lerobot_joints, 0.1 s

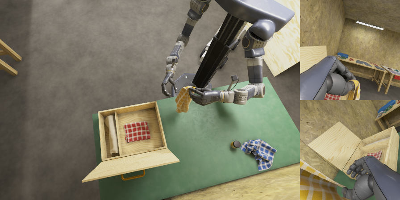R joints 3 17 -27 88 39 -26 52, 572 74 1089, 24 95 -21, 97 -24 0, 34, tips 15 23 124, 21 72 125, 4 72 125, -13 72 121, -28 74 109. L joints 59 56 -51 93 99 -51 14, 571 182 1291, 19 -89 -42, -91 0 -42, 0, tips 15 -38 125, 21 -49 125, 5 -49 126, -12 -47 122, -27 -49 109. Torso joints 705. Base. Camera 986 322 2060, -25 -29 -92, -75 66 0
{"right_j1.pos": 2.9, "right_j2.pos": 17.0, "right_j3.pos": -27.3, "right_j4.pos": 87.8, "right_j5.pos": 38.7, "right_j6.pos": -25.8, "right_j7.pos": 52.1, "right_grip.pos": 35, "right_thumb_x.pos": 14.8, "right_thumb_y.pos": 22.9, "right_thumb_z.pos": 124.3, "right_index_x.pos": 21.5, "right_index_y.pos": 72.0, "right_index_z.pos": 125.1, "right_middle_x.pos": 3.9, "right_middle_y.pos": 71.7, "right_middle_z.pos": 125.1, "right_ring_x.pos": -12.8, "right_ring_y.pos": 71.8, "right_ring_z.pos": 121.5, "right_little_x.pos": -27.9, "right_little_y.pos": 73.7, "right_little_z.pos": 109.5, "left_j1.pos": 58.7, "left_j2.pos": 55.7, "left_j3.pos": -50.7, "left_j4.pos": 92.5, "left_j5.pos": 99.2, "left_j6.pos": -51.3, "left_j7.pos": 14.0, "left_grip.pos": 0, "left_thumb_x.pos": 15.3, "left_thumb_y.pos": -38.2, "left_thumb_z.pos": 125.0, "left_index_x.pos": 21.2, "left_index_y.pos": -49.1, "left_index_z.pos": 125.3, "left_middle_x.pos": 4.5, "left_middle_y.pos": -49.4, "left_middle_z.pos": 126.0, "left_ring_x.pos": -12.4, "left_ring_y.pos": -47.3, "left_ring_z.pos": 121.8, "left_little_x.pos": -27.1, "left_little_y.pos": -49.0, "left_little_z.pos": 109.5, "t1.pos": 704.8, "forward.pos": 0.0, "left.pos": 0.0, "turn_left.pos": 0.0}

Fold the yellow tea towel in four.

{"right_j1.pos": 0.4, "right_j2.pos": 18.1, "right_j3.pos": -26.8, "right_j4.pos": 85.8, "right_j5.pos": 36.1, "right_j6.pos": -24.2, "right_j7.pos": 55.0, "right_grip.pos": 30, "right_thumb_x.pos": 15.8, "right_thumb_y.pos": 28.9, "right_thumb_z.pos": 123.3, "right_index_x.pos": 20.5, "right_index_y.pos": 70.0, "right_index_z.pos": 125.1, "right_middle_x.pos": 3.9, "right_middle_y.pos": 70.2, "right_middle_z.pos": 125.1, "right_ring_x.pos": -12.0, "right_ring_y.pos": 70.6, "right_ring_z.pos": 121.5, "right_little_x.pos": -27.9, "right_little_y.pos": 72.5, "right_little_z.pos": 109.5, "left_j1.pos": 58.7, "left_j2.pos": 55.7, "left_j3.pos": -50.7, "left_j4.pos": 92.5, "left_j5.pos": 99.2, "left_j6.pos": -51.4, "left_j7.pos": 14.0, "left_grip.pos": 0, "left_thumb_x.pos": 17.5, "left_thumb_y.pos": -62.7, "left_thumb_z.pos": 114.7, "left_index_x.pos": 19.5, "left_index_y.pos": -35.7, "left_index_z.pos": 119.5, "left_middle_x.pos": 4.9, "left_middle_y.pos": -41.5, "left_middle_z.pos": 121.7, "left_ring_x.pos": -12.4, "left_ring_y.pos": -47.2, "left_ring_z.pos": 121.8, "left_little_x.pos": -27.0, "left_little_y.pos": -49.0, "left_little_z.pos": 109.5, "t1.pos": 704.8, "forward.pos": 0.0, "left.pos": 0.0, "turn_left.pos": 0.0}
